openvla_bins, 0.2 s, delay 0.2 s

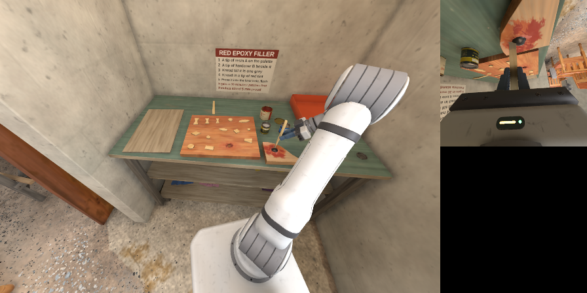R 317 -52 748, -69 32 64, -30 68 -66, 15. Base. Camera 627, 0 -68 -73

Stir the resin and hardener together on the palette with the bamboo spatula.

123 139 118 128 128 128 17 128 128 128
